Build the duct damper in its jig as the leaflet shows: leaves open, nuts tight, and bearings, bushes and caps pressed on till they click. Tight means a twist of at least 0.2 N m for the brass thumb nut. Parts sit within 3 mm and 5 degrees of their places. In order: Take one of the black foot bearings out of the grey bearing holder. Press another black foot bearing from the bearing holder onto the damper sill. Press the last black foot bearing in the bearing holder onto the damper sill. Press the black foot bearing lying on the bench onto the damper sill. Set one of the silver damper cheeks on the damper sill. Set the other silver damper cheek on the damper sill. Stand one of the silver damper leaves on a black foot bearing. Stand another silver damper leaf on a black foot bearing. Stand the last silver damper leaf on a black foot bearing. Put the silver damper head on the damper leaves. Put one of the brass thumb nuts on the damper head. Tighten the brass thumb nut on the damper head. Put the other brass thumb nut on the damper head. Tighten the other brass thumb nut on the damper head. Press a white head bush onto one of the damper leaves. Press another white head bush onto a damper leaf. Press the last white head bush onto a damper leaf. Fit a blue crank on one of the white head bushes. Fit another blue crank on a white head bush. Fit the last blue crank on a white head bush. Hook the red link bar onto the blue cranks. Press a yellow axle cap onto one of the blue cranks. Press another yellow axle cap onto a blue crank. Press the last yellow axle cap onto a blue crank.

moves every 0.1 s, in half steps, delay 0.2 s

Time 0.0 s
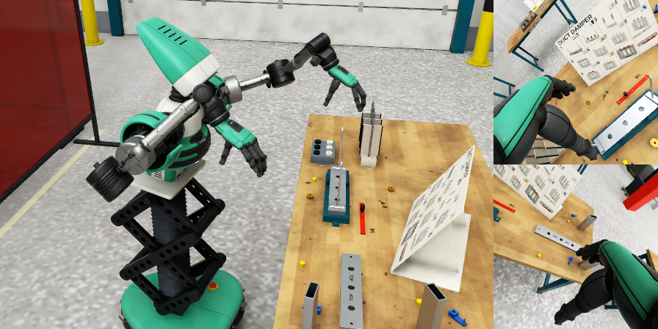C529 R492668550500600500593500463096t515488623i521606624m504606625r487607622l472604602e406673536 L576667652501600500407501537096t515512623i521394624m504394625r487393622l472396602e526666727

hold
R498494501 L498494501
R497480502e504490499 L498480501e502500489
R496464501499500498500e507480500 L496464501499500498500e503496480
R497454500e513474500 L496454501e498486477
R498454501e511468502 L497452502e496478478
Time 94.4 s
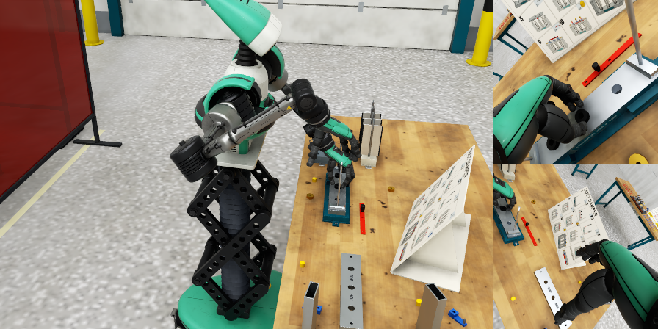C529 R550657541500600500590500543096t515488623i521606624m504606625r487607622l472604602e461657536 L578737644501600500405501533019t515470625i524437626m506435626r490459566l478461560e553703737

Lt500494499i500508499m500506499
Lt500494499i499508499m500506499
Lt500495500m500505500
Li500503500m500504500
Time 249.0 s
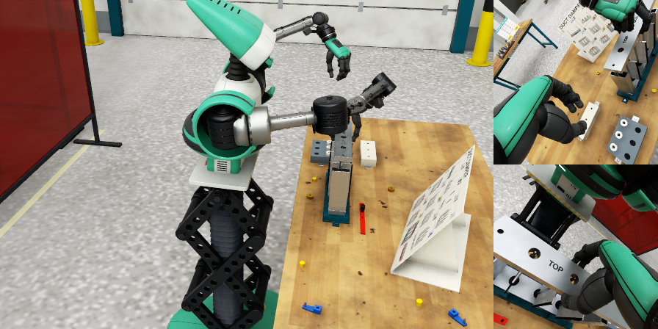C529 R577693645497600502401497516053t516514624i524581626m506581625r490543556l478542550e553646579 L579665720500600500428500570021t515471624i524436626m506436626r490460566l479461559e489652753

R499500498
R498500501
R498500501
R500500500
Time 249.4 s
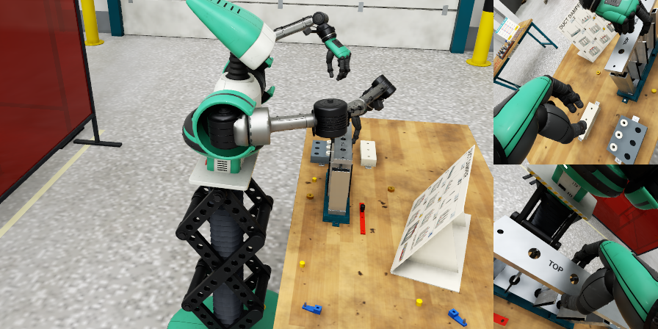C529 R577695644497600502401497516053t515514624i524581626m506581625r490543556l478542550e553648579 L579665720500600500428500570021t515471624i524436626m506436626r490460566l479461559e489651753

R499502498
R499504498
R499506498
R499506498
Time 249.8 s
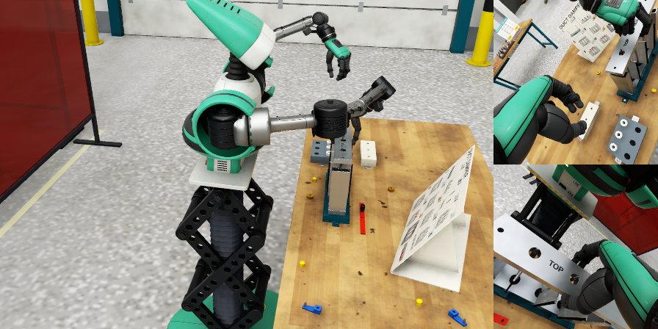C529 R577696645497600502401497516053t516514624i524581626m506581625r490543556l478542550e553648579 L579665720500600500428500570021t515471624i524436626m506436626r490460566l479461559e489651753

R499494498
hold
hold
hold
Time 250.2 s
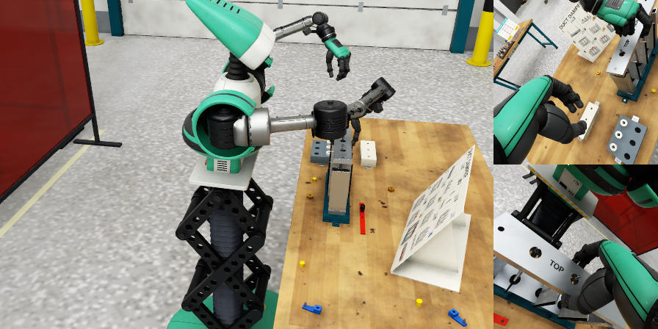C529 R577696645497600502401497516053t515514624i524581626m506581625r490543556l478542550e553649578 L578665720500600500428500570021t515471624i524436626m506436626r490460566l479461559e489651753

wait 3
R499496498
hold
R500498497
hold
R502496499
hold
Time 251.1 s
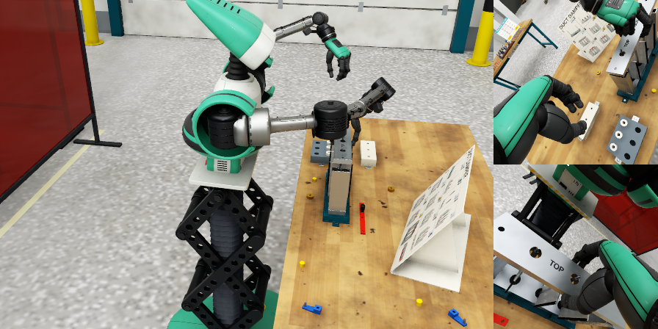C529 R577696644497600502401497516053t515514624i524581626m506581625r490543556l478542550e553649578 L578665720500600500428500570021t515471624i524436626m506436626r490460566l479461559e489651753

R502498499
R500498500
hold
hold
R497496500
